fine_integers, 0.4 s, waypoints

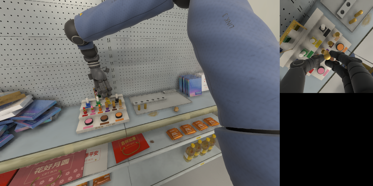R 703 23 158, -4 -11 -99, -81 -58 10, 5, tips 0 -16 176, 15 17 178, -15 6 175. Base. Head -18 28. Camera 142 -31 450, 84 -27 -47, -31 -95 0
70271,2337,15782,26937,-13806,132,485,0,-1575,17594,1517,1725,17808,-1517,596,17474,0,0,0,-3157,4873

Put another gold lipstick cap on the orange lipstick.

70555,7715,13982,26913,-13786,107,0,0,-597,17228,1517,206,17172,-1517,584,17478,-2,16,1,-3150,4873
